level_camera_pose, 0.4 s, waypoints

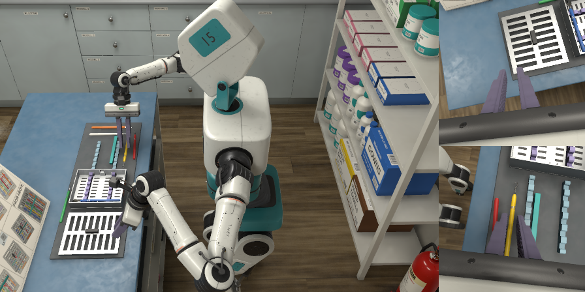R -356 1254 1288, 2 88 -47, -100 1 -3, 18. L -293 1150 806, -47 88 3, 5 0 100, 20. Base. Camera 1299, 1 70 72, 100 -2 0
R411813572502588453400501497018 L427788452453588503505500600020 B500500500

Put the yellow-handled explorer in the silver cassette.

R411818572502588453400500497000 L427787452
